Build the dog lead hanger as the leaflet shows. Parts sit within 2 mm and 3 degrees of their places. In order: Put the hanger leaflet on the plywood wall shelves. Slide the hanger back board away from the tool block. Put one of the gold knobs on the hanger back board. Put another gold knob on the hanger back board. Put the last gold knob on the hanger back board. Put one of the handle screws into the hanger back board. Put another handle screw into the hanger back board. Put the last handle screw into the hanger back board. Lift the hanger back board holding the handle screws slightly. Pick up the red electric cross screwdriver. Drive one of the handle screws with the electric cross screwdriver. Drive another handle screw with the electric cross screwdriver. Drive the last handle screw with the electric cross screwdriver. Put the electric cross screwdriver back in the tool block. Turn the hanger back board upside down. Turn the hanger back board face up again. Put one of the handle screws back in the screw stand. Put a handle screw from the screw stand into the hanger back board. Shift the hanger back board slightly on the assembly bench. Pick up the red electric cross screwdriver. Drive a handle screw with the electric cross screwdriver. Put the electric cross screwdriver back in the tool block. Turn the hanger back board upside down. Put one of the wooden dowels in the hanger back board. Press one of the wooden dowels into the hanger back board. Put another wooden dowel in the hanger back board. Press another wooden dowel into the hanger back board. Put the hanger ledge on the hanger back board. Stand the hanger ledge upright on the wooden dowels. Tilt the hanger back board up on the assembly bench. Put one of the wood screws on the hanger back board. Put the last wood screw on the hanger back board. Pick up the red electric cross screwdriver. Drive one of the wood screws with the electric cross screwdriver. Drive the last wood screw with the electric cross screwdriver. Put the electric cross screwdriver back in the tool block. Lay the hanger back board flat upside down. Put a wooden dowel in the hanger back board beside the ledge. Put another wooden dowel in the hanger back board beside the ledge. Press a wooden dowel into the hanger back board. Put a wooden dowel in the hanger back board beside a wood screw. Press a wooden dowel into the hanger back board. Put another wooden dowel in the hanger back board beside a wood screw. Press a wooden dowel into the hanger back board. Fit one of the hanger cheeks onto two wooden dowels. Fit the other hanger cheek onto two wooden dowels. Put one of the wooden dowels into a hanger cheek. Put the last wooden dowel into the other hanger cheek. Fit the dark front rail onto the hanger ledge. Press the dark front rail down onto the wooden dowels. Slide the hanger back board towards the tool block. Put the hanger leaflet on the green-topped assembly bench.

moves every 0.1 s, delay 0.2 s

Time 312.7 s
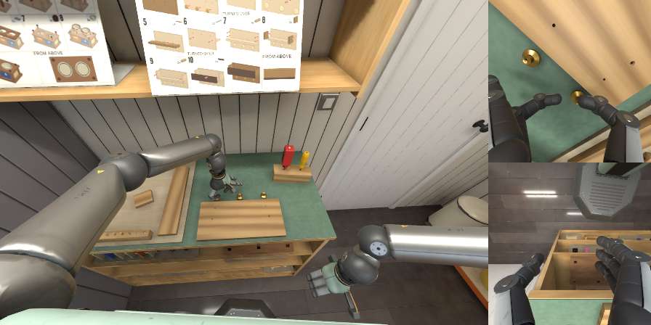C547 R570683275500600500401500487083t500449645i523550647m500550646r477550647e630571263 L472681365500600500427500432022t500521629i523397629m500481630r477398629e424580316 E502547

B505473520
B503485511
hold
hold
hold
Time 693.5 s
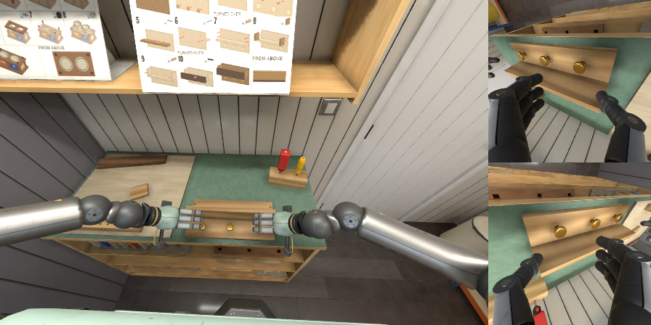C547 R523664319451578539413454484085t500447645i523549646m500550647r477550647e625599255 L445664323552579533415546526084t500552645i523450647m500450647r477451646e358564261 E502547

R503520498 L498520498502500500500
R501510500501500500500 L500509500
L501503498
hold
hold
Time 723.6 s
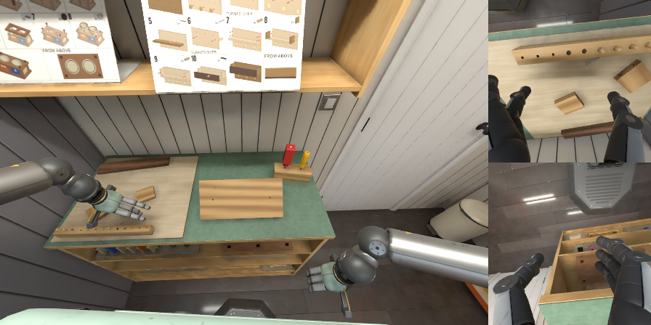C547 R571684276500600500400500505083t500449645i523549646m500550647r477550647e635581254 L375664335496598518401494513124t500572645i523398629m500430647r477398629e357555261 E502547

L495498502501481497500
L494498502501482497500
L494499502501482497500
L495499502501482498500
L495498502500481498500
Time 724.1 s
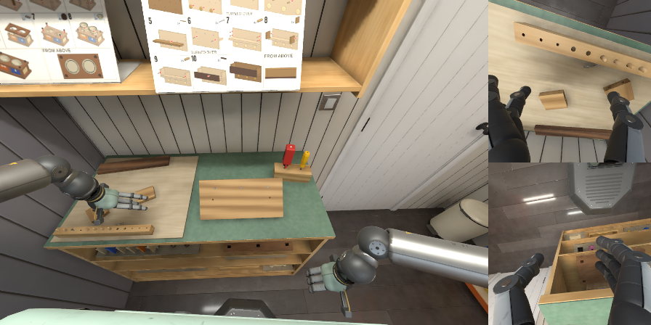C547 R571684276500600500400500505083t500449645i523549646m500550647r477550647e635581254 L371664337496598518403500475124t500572645i523398629m500430647r477398629e357556262 E502547

L495498503500481497500
L495498503501482497500
L494499502501481497500
L494499501501482498500
L495498502501482498500
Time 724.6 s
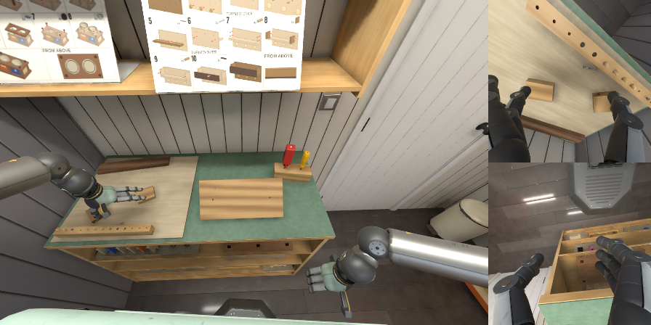C547 R571684276500600500400500505083t500449645i523549646m500550647r477550647e635581254 L368663339495598517418506443124t500572645i523398629m500430647r477398629e358556263 E502547

L495499503501482497500
L494500502501481497500
L494500502501481497500e502499506
L494499502501481498500
L494500503501482498500
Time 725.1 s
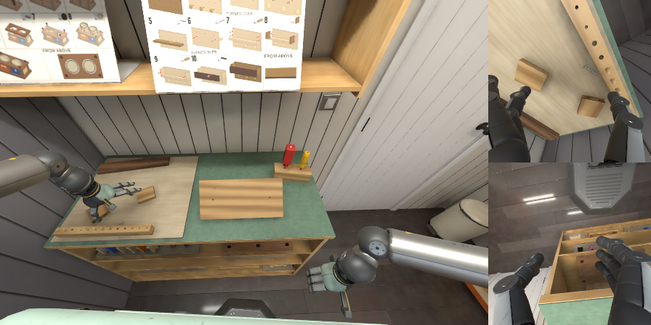C547 R571684276500600500400500505083t500449645i523549646m500550647r477550647e635581254 L365664340494598517443510418124t500572645i523398629m500430647r477398629e358557264 E502547

L493502501501482498500
L494501502502481497500
L494501502502481497500
L493502501501481498500
L493502502501482498500
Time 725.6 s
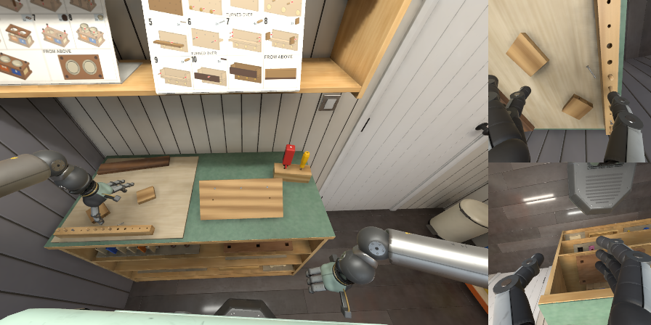C547 R571685275500600500400500505083t500449645i523549646m500550647r477550647e635582254 L361665342493598516475514404124t500572645i523398629m500430647r477398629e359558266 E502547

L494502502501482497500
L494502501501482497500
L493502501502481498500
L493502501502481498500
L493502501501481498500
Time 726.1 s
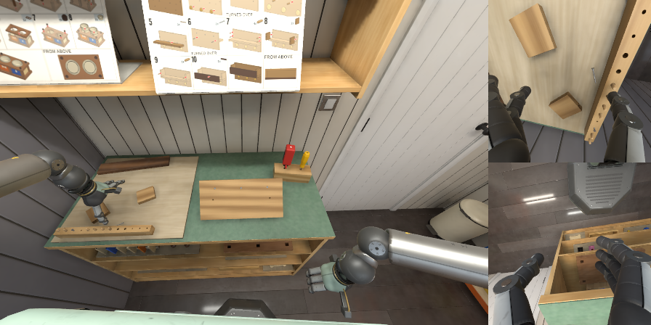C547 R571685275500600500400500505083t500449645i523549646m500550647r477550647e635582254 L358667343493598516507516402124t500572645i523398629m500430647r477398629e360560267 E502547

L494503502501483498500e503502507
L495505502501484498500e503502507
L496509501501488498500e503504507
L498513500501494499500e504505508
L500512499500498500500
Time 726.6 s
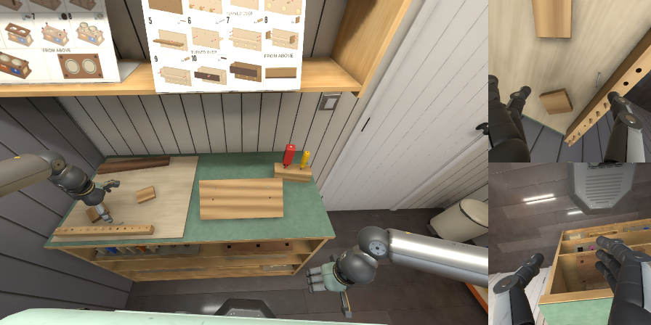C547 R571684276500600500400500505083t500449645i523549646m500550647r477550647e635581254 L353668345491598515543517411124t500572645i523398629m500430647r477398629e361560270 E502547

hold
hold
hold
hold
hold
L500499499
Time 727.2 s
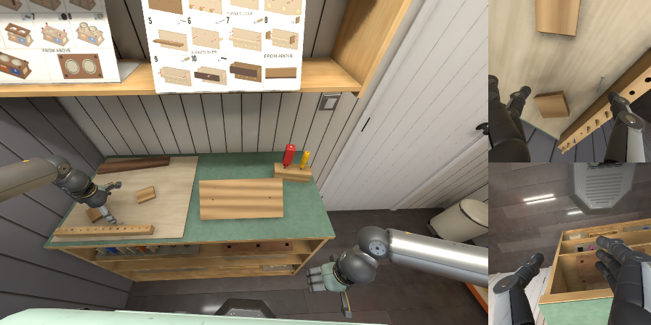C547 R571684275500600500400500505083t500449645i523549646m500550647r477550647e635581254 L353673345491599515548517414124t500572645i523398629m500430647r477398629e362562272 E502547

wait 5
L502499499
hold
hold
L501500499
L503507500
L505515502
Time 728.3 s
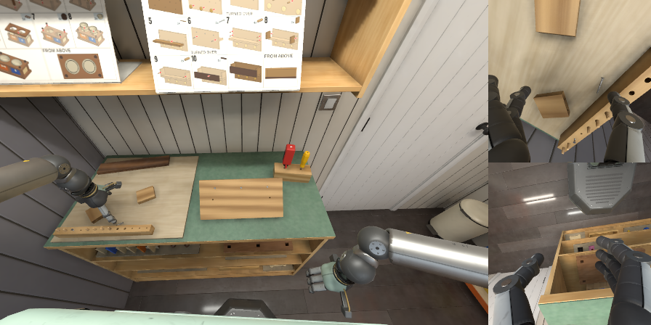C547 R571684275500600500400500505083t500449645i523549646m500550647r477550647e635581254 L353673345491599515548517414124t500572645i523398629m500430647r477398629e362562272 E502547

L505517502501500500500
L504513501
L502511499
L501510499
L501507500
